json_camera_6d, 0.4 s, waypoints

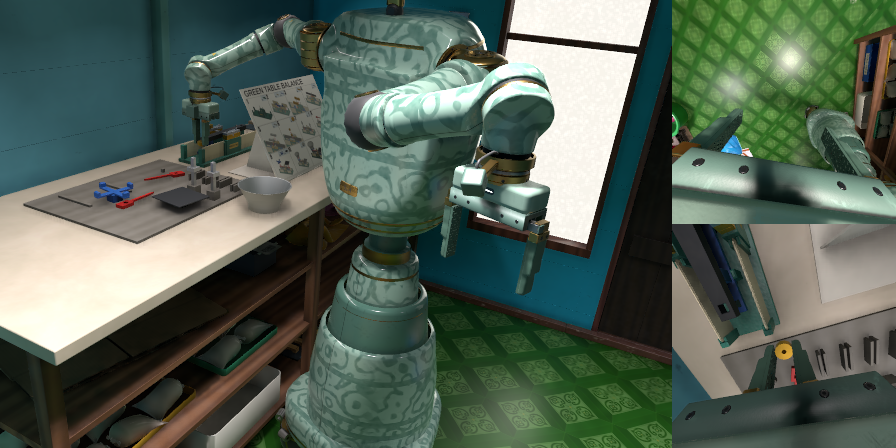R -417 -259 1826, -7 92 39, 85 26 -46, 23. L 192 53 763, -7 92 39, -64 -34 69, 110. Base. Camera 603, 7 -92 -39
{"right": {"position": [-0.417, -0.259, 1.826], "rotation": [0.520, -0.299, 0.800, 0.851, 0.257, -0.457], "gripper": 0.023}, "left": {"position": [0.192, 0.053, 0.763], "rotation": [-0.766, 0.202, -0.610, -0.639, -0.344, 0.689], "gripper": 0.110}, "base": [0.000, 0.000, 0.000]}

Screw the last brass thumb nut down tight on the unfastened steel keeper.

{"right": {"position": [-0.357, -0.341, 1.942], "rotation": [0.110, -0.399, 0.910, 0.992, 0.100, -0.076], "gripper": 0.000}, "left": {"position": [0.192, 0.053, 0.763], "rotation": [-0.766, 0.202, -0.610, -0.638, -0.344, 0.689], "gripper": 0.110}, "base": [0.000, 0.000, 0.000]}
